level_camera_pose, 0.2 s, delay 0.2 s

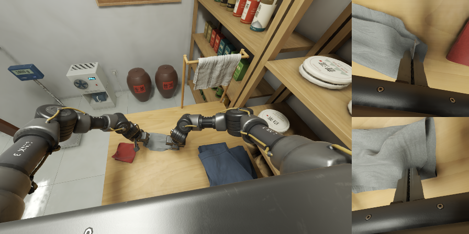R -17 796 338, -17 98 12, 98 18 -7, 2. L -199 796 368, 22 97 13, -97 21 9, 2. Base. Head -9 54. Camera 1624, 0 81 58, 100 0 0
R496699334483598512598518493002 L450699342522597513403521509002 B500500500 E500500

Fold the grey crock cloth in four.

R496700334483598512598518493004 L450700341522597513403521509004 E499500
